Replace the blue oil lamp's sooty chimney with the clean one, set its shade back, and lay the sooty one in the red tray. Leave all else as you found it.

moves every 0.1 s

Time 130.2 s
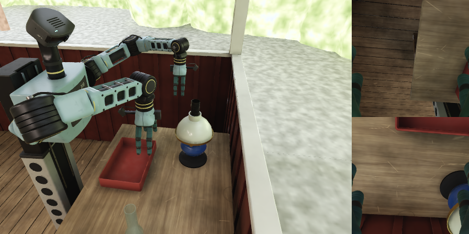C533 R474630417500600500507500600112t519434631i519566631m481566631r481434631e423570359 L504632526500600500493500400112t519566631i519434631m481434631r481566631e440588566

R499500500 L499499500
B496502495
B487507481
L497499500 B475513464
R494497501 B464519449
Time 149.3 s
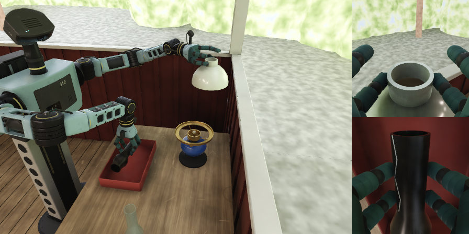C533 R445673451495600492597503475028t519478630i519523631m481523631r481478631e401603396 L536578488574500433433500426078t519547631i519453631m481468632r481532632e439607569

R498529498
R498524498
R498518499
R498512499
R498508499
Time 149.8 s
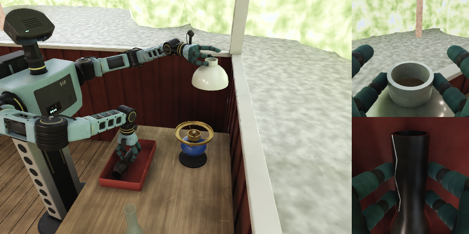C533 R445683451495600492597503475028t519478630i519523631m481523631r481478631e401608397 L536578488574500433433500426078t519547631i519453631m481468632r481532632e439607569

hold
hold
hold
Rt500509498i500484495m500485495r500514496
Rt500503500i500495499m500495499r500505499
Rt500499500i500501500m500501500r500499500
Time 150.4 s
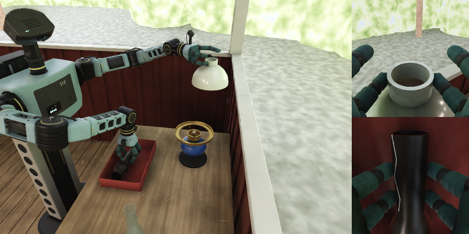C533 R445684451495600492597503476029t519477631i519523631m481523631r481477631e401609397 L536578488574500433433500426078t519547631i519453631m481468632r481532632e439607569

Rt500497500i500503500m500503500r500497500
Rt500495500i500505500m500505500r500495500
Rt500487500i500513500m500513500r500487500
Rt500489500i500511500m500511500
Rm500508500r500492500
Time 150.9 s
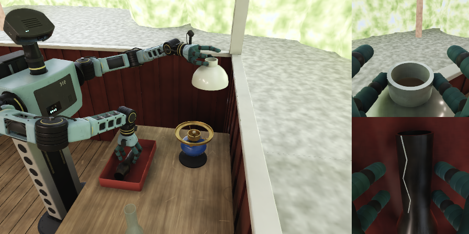C533 R445684451495600492597503476053t519465631i519534631m481534631r481466631e401609397 L536578488574500433433500426078t519547631i519453631m481468632r481532632e439607569

Ri500503500
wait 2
R498494500
R498487500
R499475500
R499465499e498481498
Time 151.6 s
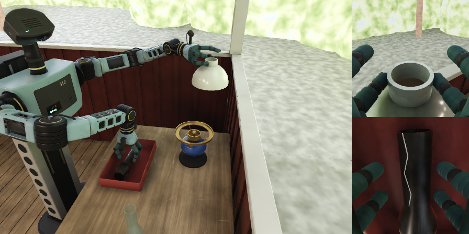C533 R445680451496600492597502476056t519464631i519536631m481536631r481464631e401607396 L536578488574500433433500426078t519547631i519453631m481468632r481532632e439607569

R498461493501502497500
R498464486501504494500
R498475472503508488500
R498486460505512482500
R497494451507514478500
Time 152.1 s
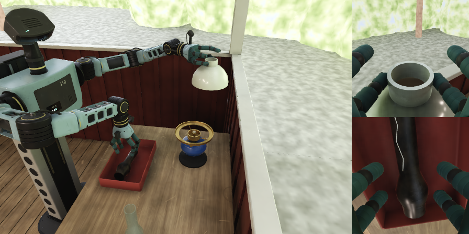C533 R445668445505600495595494470056t519464631i519536631m481536631r481464631e395599386 L536578488574500433433500426078t519547631i519453631m481468632r481532632e439607569

R496498446509516476500
R496500445511516475500
R495500445512516475500
R495500445513515475500
R495499444514515476500
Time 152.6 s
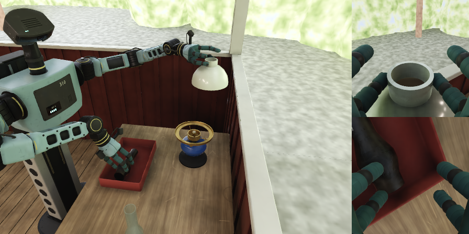C533 R445667420543590505576467444056t519464631i519536631m481536631r481464631e370602363 L536578488574500433433500426078t519547631i519453631m481468632r481532632e439607569

R496498443516514476500
R496498443517513476500
R496497443518512476500
R496497443519512477500
R496496443520511477500
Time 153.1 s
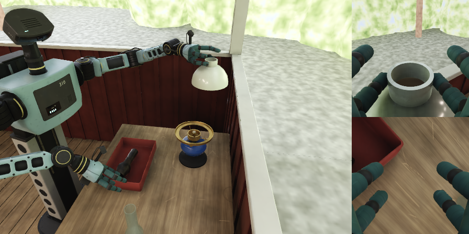C533 R445666399570570514552462424056t519464631i519536631m481536631r481464631e339610354 L536578488574500433433500426078t519547631i519453631m481468632r481532632e439607569

R496495442520510477500
R496494442521508477500
R496494442522507477500
R496493441523505477500
R496492441523504478500
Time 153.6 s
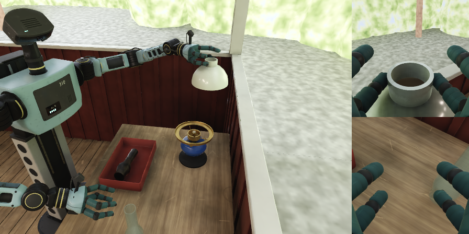C533 R445663372592534521529478407056t519464631i519536631m481536631r481464631e324613356 L536578488574500433433500426078t519547631i519453631m481468632r481532632e439607569

R496491443523503479500
R497491448521502480500
R498493459517501484500
R499495472512501489500
R500497485507501494500
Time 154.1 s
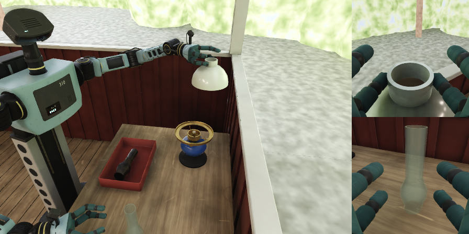C533 R444660353597505524524497403056t519464631i519536631m481536631r481464631e328615355 L536578488574500433433500426078t519547631i519453631m481468632r481532632e439607569

R500497494
hold
R499499500500500499500
hold
hold
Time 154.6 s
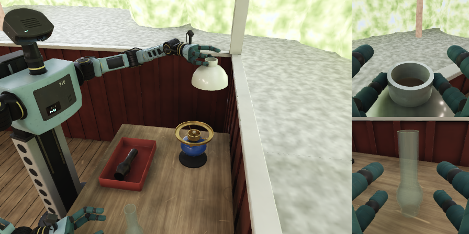C533 R444659350597500524524500403056t519464631i519536631m481536631r481464631e329616355 L536578488574500433433500426078t519547631i519453631m481468632r481532632e439607569

R499499501
hold
hold
R499499502
hold
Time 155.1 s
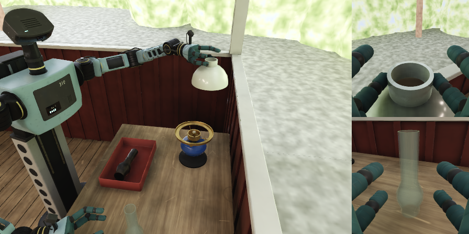C533 R444659350597500524524500403056t519464631i519536631m481536631r481464631e329616355 L536578488574500433433500426078t519547631i519453631m481468632r481532632e439607569

R499499502
hold
hold
hold
R503500501t500503500i500496500m500496500r500504500
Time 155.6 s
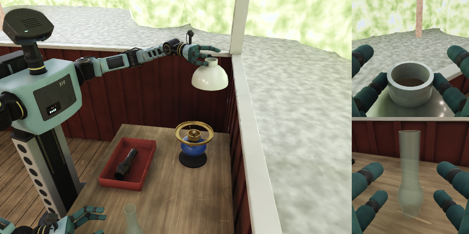C533 R444659351597500524524500403056t519464631i519536631m481536631r481464631e329616355 L536578488574500433433500426078t519547631i519453631m481468632r481532632e439607569

R509501503t500507500i500489499m500489499r500511499
R519503505t500503500i500495500m500495500r500505500
R527504507t500499500i500501500m500501500r500499500
R532504508t500498500
R534502509e532505501
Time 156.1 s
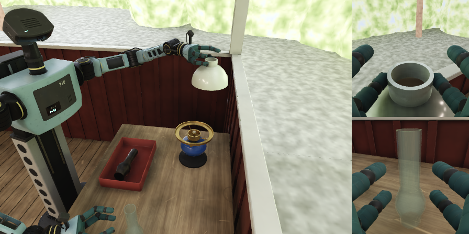C533 R453661353597500524524500403049t519466631i519532631m481532631r481468631e337618355 L536578488574500433433500426078t519547631i519453631m481468632r481532632e439607569

R532501509e531504502
R529499508
R521499506r500499500
R514499504
R507499503
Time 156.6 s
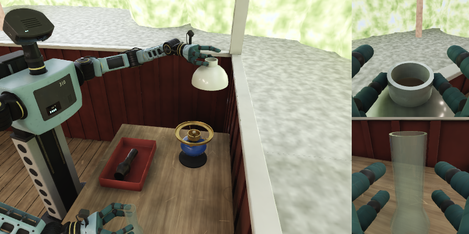C533 R464661355597500524524500403051t519466631i519534631m481534631r481467631e347619356 L536578488574500433433500426078t519547631i519453631m481468632r481532632e439607569

hold
R500499501
hold
hold
hold
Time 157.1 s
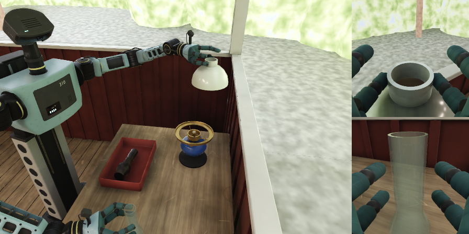C533 R465661356597500524524500403051t519466631i519534631m481534631r481466631e348620356 L536578488574500433433500426078t519547631i519453631m481468632r481532632e439607569

hold
hold
R499500500
hold
hold
